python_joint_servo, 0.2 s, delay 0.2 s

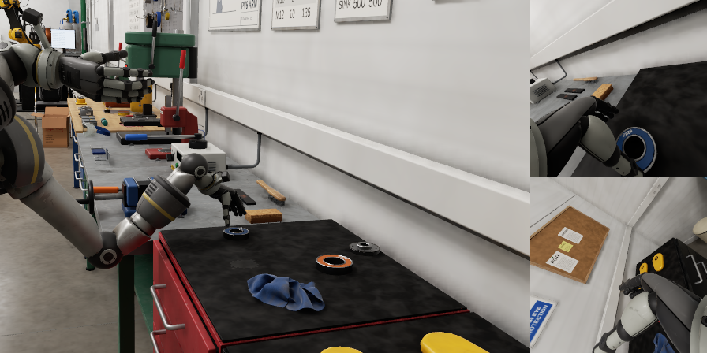R joints 118 22 -53 117 -146 83 -13, 625 58 484, 51 85 14, 84 -44 -32, 81, tips 13 -10 103, 18 89 104, 3 90 105, -11 90 102, -24 88 86. L joints 45 27 45 103 -11 -94 44, 514 650 53, 35 8 -93, 5 -100 -6, 81, tips 12 10 103, 18 -89 104, 3 -89 105, -11 -90 103, -24 -88 86. Torso joints 171. Camera 1229 -726 525, -41 89 -22, 90 42 4
right.servo_j([2.068, 0.385, -0.917, 2.035, -2.545, 1.445, -0.229])
right.gripper.move(0.081)
right.move_thumb(0.013, -0.010, 0.103)
right.move_index(0.018, 0.089, 0.104)
right.move_middle(0.003, 0.090, 0.105)
right.move_ring(-0.011, 0.090, 0.102)
right.move_little(-0.024, 0.088, 0.086)
left.servo_j([0.787, 0.480, 0.783, 1.799, -0.191, -1.645, 0.770])
left.gripper.move(0.081)
left.move_thumb(0.012, 0.010, 0.103)
left.move_index(0.018, -0.089, 0.104)
left.move_middle(0.003, -0.089, 0.105)
left.move_ring(-0.011, -0.090, 0.103)
left.move_little(-0.024, -0.088, 0.086)
torso.move(0.171)

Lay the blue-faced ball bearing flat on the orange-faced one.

left.servo_j([0.743, 0.418, 0.779, 1.779, -0.198, -1.556, 0.795])
left.move_thumb(0.012, 0.011, 0.104)
left.move_middle(0.003, -0.090, 0.105)
left.move_little(-0.023, -0.088, 0.087)
